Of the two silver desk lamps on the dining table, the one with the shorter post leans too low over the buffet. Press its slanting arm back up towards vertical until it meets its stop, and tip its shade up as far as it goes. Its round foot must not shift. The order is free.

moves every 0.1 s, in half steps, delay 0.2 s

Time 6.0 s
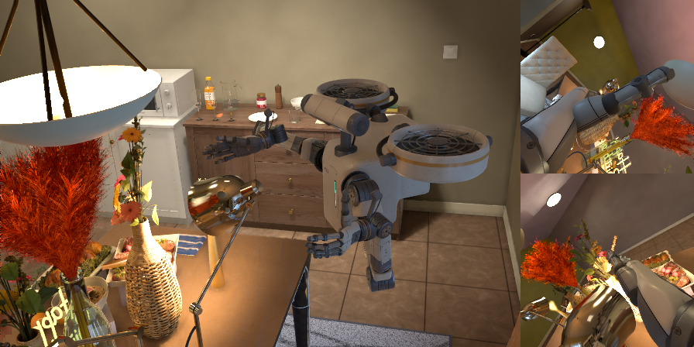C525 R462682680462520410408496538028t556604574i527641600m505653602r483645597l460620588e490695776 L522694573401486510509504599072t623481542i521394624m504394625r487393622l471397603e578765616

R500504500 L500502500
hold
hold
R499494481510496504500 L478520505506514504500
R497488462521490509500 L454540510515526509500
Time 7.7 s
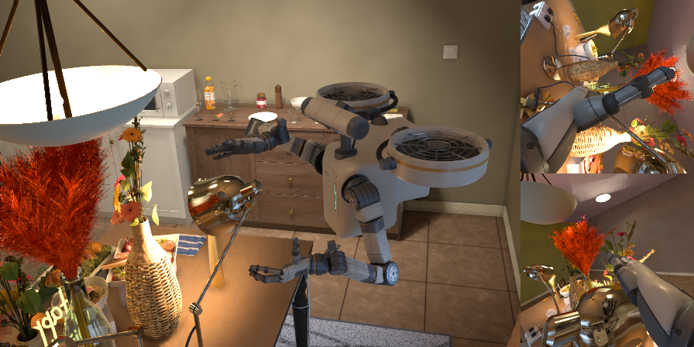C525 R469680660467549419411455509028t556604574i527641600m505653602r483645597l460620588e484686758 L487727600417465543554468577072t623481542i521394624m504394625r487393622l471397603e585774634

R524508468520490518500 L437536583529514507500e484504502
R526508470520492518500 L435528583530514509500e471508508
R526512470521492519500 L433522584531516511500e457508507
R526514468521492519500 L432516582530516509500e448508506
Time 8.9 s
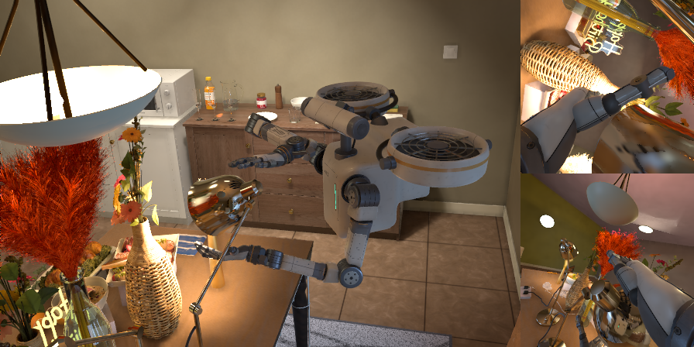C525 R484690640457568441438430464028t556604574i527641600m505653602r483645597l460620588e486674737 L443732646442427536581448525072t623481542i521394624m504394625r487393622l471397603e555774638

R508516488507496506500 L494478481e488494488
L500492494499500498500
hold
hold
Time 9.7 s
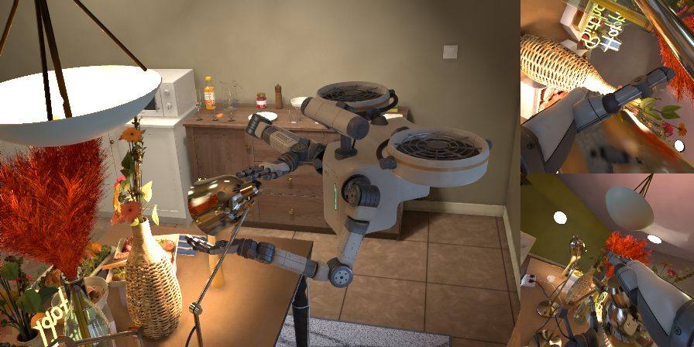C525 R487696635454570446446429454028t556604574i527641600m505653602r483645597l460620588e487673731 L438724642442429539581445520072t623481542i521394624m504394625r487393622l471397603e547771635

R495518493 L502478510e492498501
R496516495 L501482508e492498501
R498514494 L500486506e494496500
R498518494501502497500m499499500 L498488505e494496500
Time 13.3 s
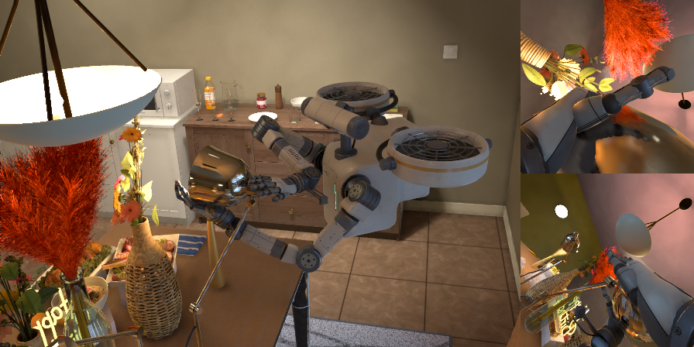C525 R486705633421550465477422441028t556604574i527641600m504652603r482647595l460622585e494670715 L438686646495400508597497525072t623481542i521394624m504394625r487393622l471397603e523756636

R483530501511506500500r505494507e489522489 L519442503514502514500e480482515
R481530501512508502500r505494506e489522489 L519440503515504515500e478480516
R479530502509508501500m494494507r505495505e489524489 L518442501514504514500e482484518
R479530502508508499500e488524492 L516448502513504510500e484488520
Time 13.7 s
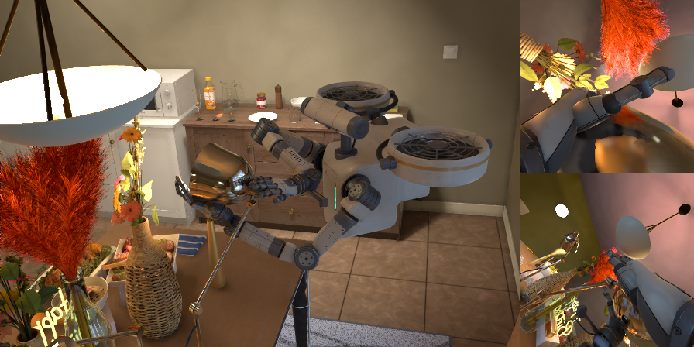C525 R487705633418547467480423440030t556604574i527641600m504657598r482644598l460623586e493672713 L439682645501400504597502524072t623481542i521394624m504394625r487393622l471397603e522754635

Rm494493508r504498503 L515456505
hold
Rm495493507r505498503 L513464505510502502500
hold
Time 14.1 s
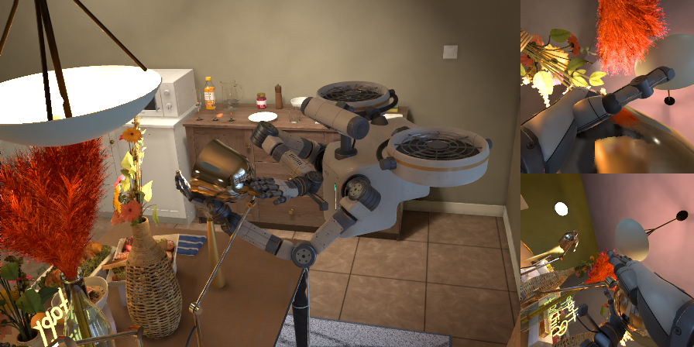C525 R487705633416544469482423439029t556604574i527641600m503655601r482644598l460623586e492674711 L440679645506400502597506523072t623481542i521394624m504394625r487393622l471397603e520752635

L515464505
R477528501m496497503e488518503 L515462505
Rm496497503e484524502 L518458506
hold
Rr505494506
Rr505494507
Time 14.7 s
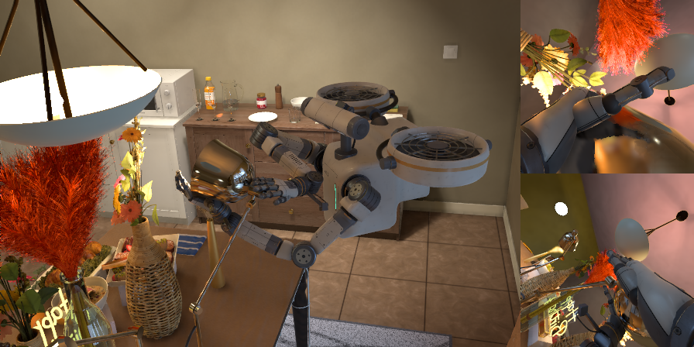C525 R487705633416544469482423439027t556604574i527641600m503652603r482646596l460623586e492676711 L440679645506400502597506523072t623481542i521394624m504394625r487393622l471397603e520752635

Rm496499502
Rm497499502r505494507 L515460505
R481524501r505494507e488520503 L512470504
R486520502m497497503e486522504 L509482501
R486514504504504490500 L506492498509502501500
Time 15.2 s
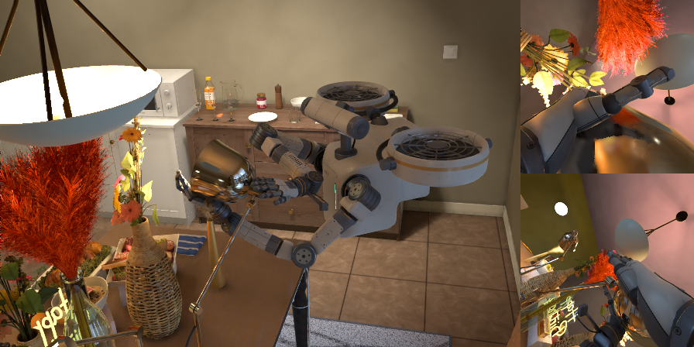C525 R487705633415544470482423439029t556604574i527641600m504655601r482645597l460623586e491676711 L440679645506400502597507523072t623481542i521394624m504394625r487393622l471397603e520752635

R488504503m497497503 L504500498507500497500
R493494503502502490500m497497503 L499510498503498492500
R500484504 L496522500500498485500
R508476503m498499501r501497503 L489534500496498480500
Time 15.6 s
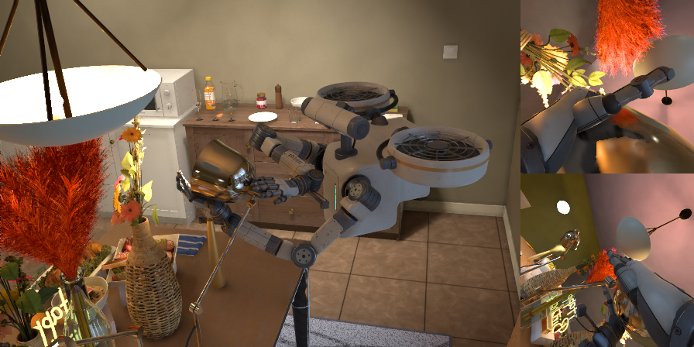C525 R487705633416546471480425437028t556604574i527641600m504652603r485643600l460623586e491677712 L441680645507400501597507523072t623481542i521394624m504394625r487393622l471397603e520752636

R518470501m500501499r498502497 L490544502492496480500
R529462503m502502498r496505495e519470499 L492558506490488482500
R534458510m503502497r496505494e528456506 L493574509493482483500
R530452524m502502498e536442524 L497588508492478486500
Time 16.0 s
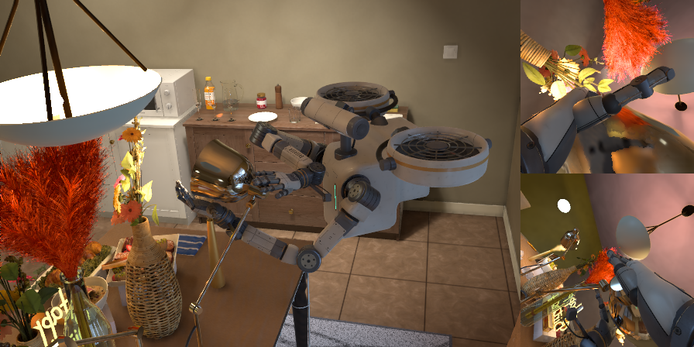C525 R491698634418549472477425437027t556604574i527641600m502651604r485642601l460623586e493673713 L438690645492400506596494528072t623481542i521394624m504394625r487393622l471397603e525758636

R524448536e537438543 L505598502489476485500
R514450540e535444553 L515598494485474485500
R509458537e527458554 L522596484483472485500
R502466532e517474545 L527592476481472486500
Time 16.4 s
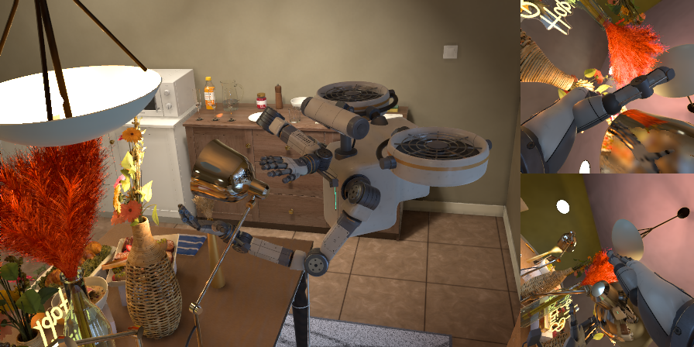C525 R496689639418549471477425438029t556604574i527641600m504654602r482644597l460623586e499663717 L438707647481402511590487543072t623481542i521394624m504394625r487393622l471397603e530763639

R502476525e505488533 L531586470480474484500
R499488513 L537578465480474484500
R500496504 L540572462479474487500
L541566457479476487500
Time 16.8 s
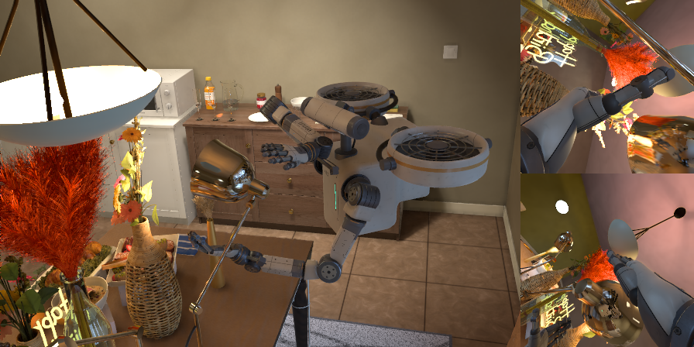C525 R497682646418549471477425438029t556604574i527641600m504654602r482645597l460623586e502657727 L444727641467408519577485562072t623481542i521394624m504394625r487393622l471397603e540769638

L539560453479476485500
L540552451477476486500
L539546449478476488500
L538540445477476486500
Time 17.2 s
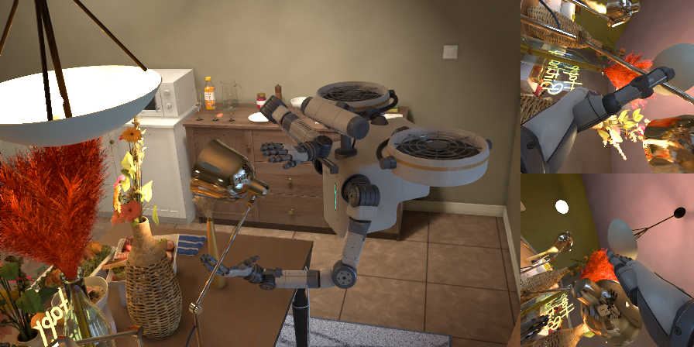C525 R496682646418549472477425438028t556604574i527641600m504654602r482645597l460623586e502657728 L452741632452416526563489577072t623481542i521394624m504394625r487393622l471397603e552773634

L533534445477478486500
L530526442475478487500
L526520442475478487500
L520514440475480487500
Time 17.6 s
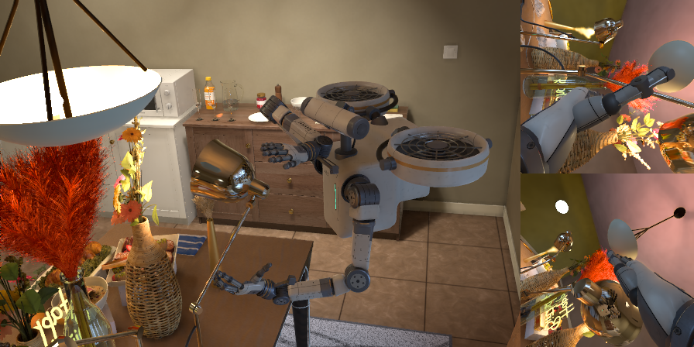C525 R496682646418549472477425438028t556604574i527641600m504654602r482645597l460623586e502657728 L460750621439427531548498588072t623481542i521394624m504394625r487393622l471397603e562773629

L514508440475480487500
L506500437473480487500
L498492438473482487500
L489484437471482488500
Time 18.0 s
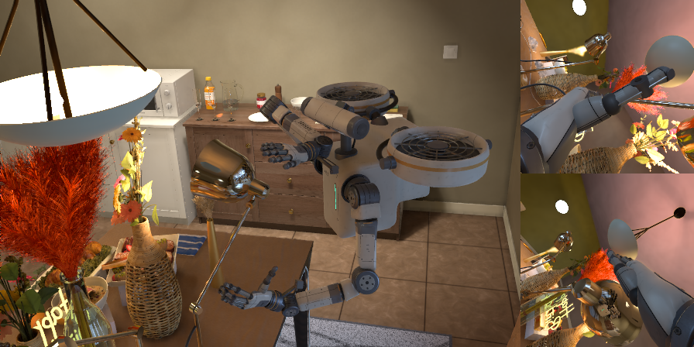C525 R496682646418549472477425438028t556604574i527641600m504654602r482645597l460623586e502657728 L463753608427441534534512593072t623481542i521394624m504394625r487393622l471397603e567772623

L481478439471482488500
L471472441470484486500
L464466446472486486500
L462462451474486485500
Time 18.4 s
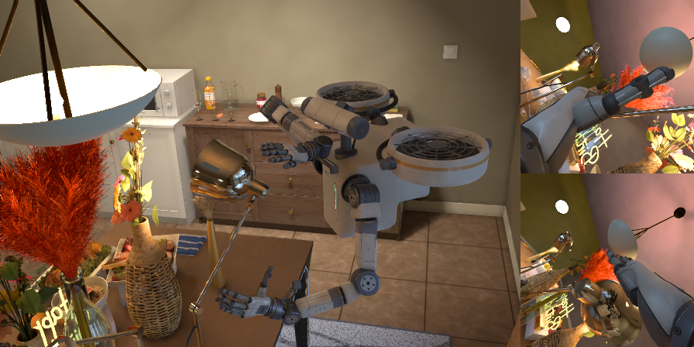C525 R496682646418549472477425438028t556604574i527641600m504654602r482645597l460623586e502657728 L460750594418455536524530592072t623481542i521394624m504394625r487393622l471397603e566768616

L466466460478488488500
L471472471481492491500
L479480481488494492500
L489488489
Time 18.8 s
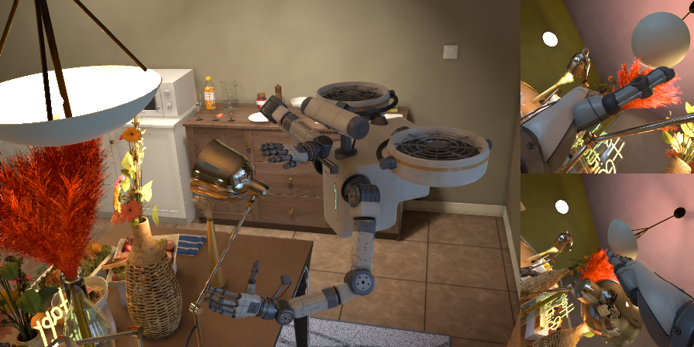C525 R496682646418549472477425438028t556604574i527641600m504654602r482645597l460623586e502657728 L452743585411471535520545587072t623481542i521394624m504394625r487393622l471397603e560763609

hold
L500500500500500500500
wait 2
Lt499488505i501493497m500497500
Lt489462517i502480490m500484497r499493498l500497498
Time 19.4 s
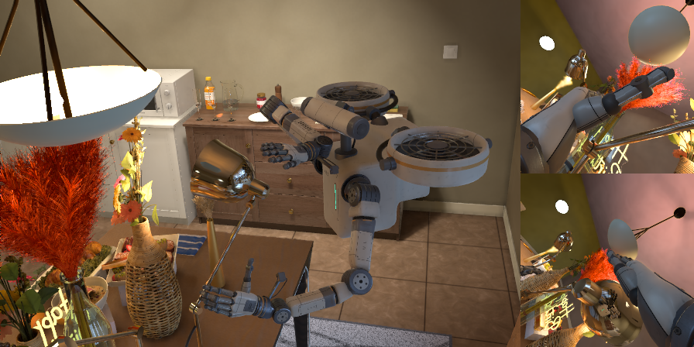C525 R496682646418549472477425438028t556604574i527641600m504654602r482645597l460623586e502657728 L450741583410474535519547586072t623481542i521394624m504394625r487393622l471397603e558761607

Lt466437527i504471482m500471491r498479491l496491495
Lt444432526i505469476m500463482r497474486l492485489
Lt445451516m500471481r496473481l491484486
Lt462475507i502491490m500485488l493489489
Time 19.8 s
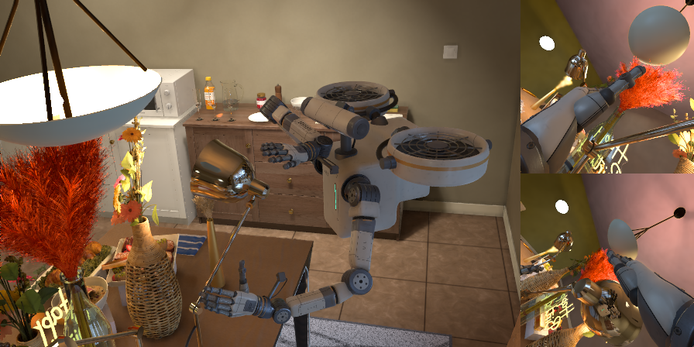C525 R496682646418549472477425438028t556604574i527641600m504654602r482645597l460623586e502657728 L450741583410474535519547586048t605433563i524371612m504371620r486379616l469393600e558761607

Lt488493502i500498497m501494494r499494495
Lt498499501i499507505m501502501r500501501
Lt502503502i498528513m500520512r501512509l500501500
Lt503504503i497549508m500544514r502533513l502515507
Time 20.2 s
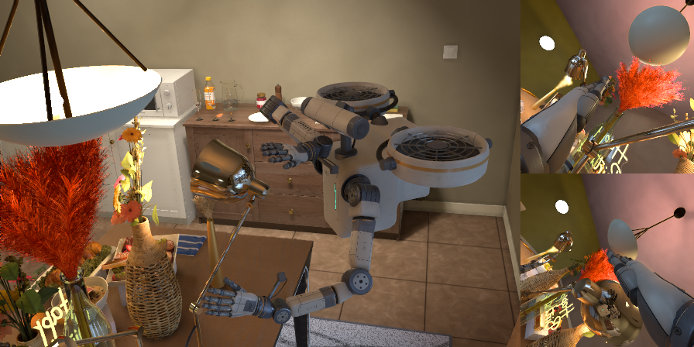C525 R496682646418549472477425438028t556604574i527641600m504654602r482645597l460623586e502657728 L450741583410474535519547586029t561398574i526360602m504349604r483359602l461382591e558761607

Lt503505504i498549497m500556505r503550506l505535507
Lm500541497r503547495l506543498
Lm500521495r501527493l504530494
Lt500501501i500503498m500508497l502513495
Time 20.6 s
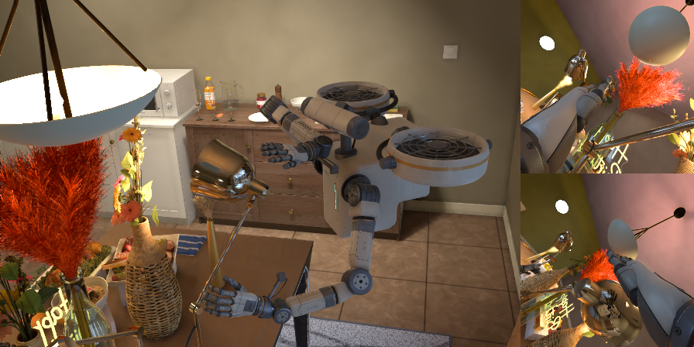C525 R496682646418549472477425438028t556604574i527641600m504654602r482645597l460623586e502657728 L450741583410474535519547586000t564403578i523414608m505402617r486403614l465409600e558761607

Lm500504497r500504498l501505497
Lt505508504
Lt503511506
Lt508513506
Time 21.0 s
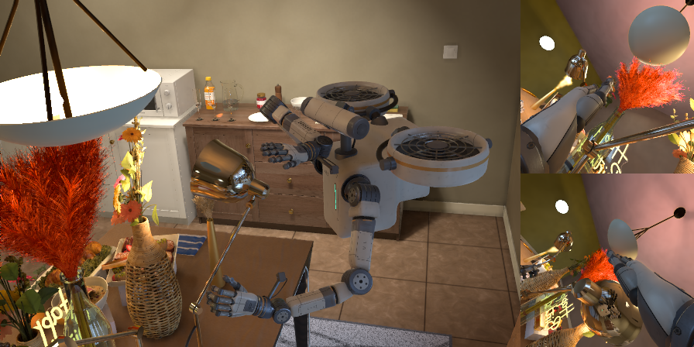C525 R496682646418549472477425438028t556604574i527641600m504654602r482645597l460623586e502657728 L450741583410474535519547586000t564404579i523419605m505415612r487421607l468430592e558761607

Lt523528508
Lt527535506
Lt521538506
Lt508532506
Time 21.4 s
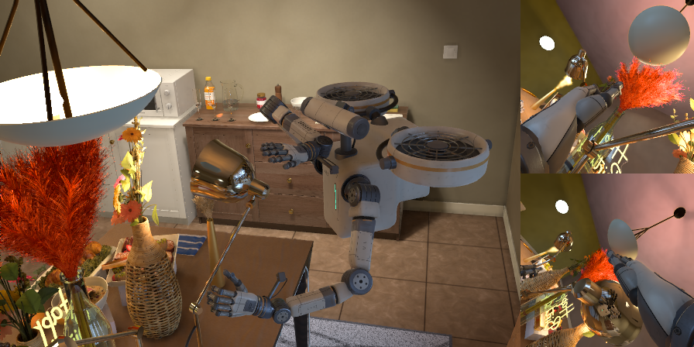C525 R496682646418549472477425438028t556604574i527641600m504654602r482645597l460623586e502657728 L450741583410474535519547586000t582426589i523419605m505416611r487422606l468431591e558761607

Lt504529504
Lt502529503
Lt500530501
Lt496529501
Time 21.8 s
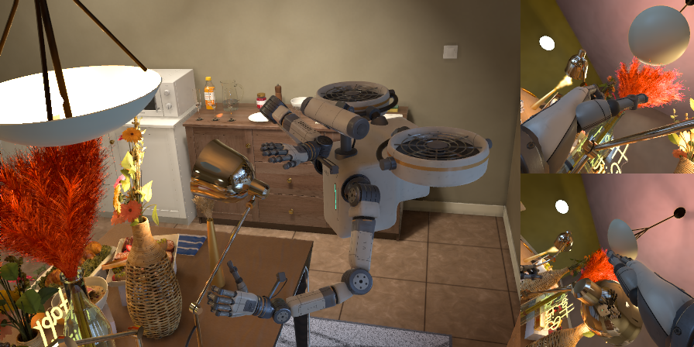C525 R496682646418549472477425438028t556604574i527641600m504654602r482645597l460623586e502657728 L450741583410474535519547586036t596468596i523419605m504416611r487422606l468431591e558761607

Lt491526504
Lt489518505
L497500503t489510506
L484500518t488505507
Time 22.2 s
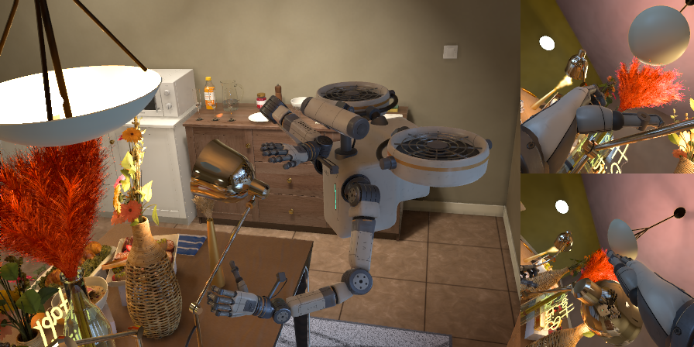C525 R496682646418549472477425438028t556604574i527641600m504654602r482645597l460623586e502657728 L450741583410474535519547586070t590503599i523419605m504416611r487422606l468431591e558761607

L469500535t492503505
L458500544499500498500
L453502548
L455500547
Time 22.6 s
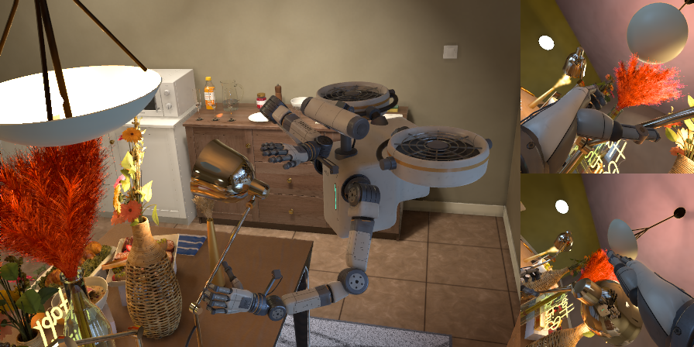C525 R496682646418549472477425438028t556604574i527641600m504654602r482645597l460623586e502657728 L445741588410474535519547586078t577511607i523419605m504416611r487422606l468431591e555762610

L459500543502500499500
L473496533510500492500
L486490523518500482500
L496490510520500476500
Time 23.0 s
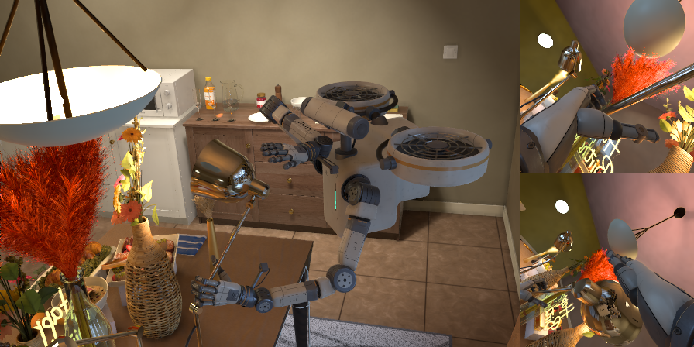C525 R496682646418549472477425438028t556604574i527641600m504654602r482645597l460623586e502657728 L436741597409475534520546586078t577511607i523419605m504416611r487422606l468431591e547764616

L499490503523500477500
L499498498520500481500
L499506498516500482500
L499508498515500483500
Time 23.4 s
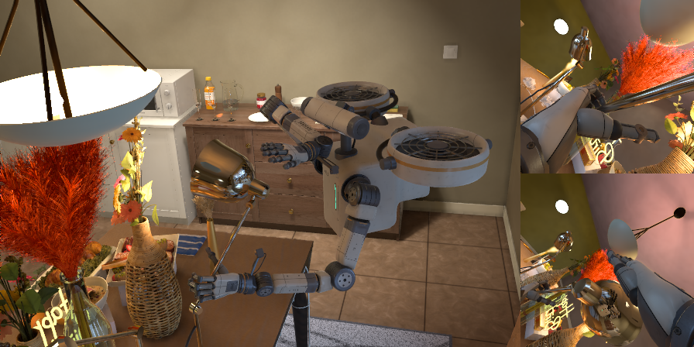C525 R496682646418549472477425438028t556604574i527641600m504654602r482645597l460623586e502657728 L434739599406485531526528592078t577511607i523419605m504416611r487422606l468431591e547768625

L499512498515500485500
L498514496517498484500
L497516497518498482500t501495501
L497516497t502492501
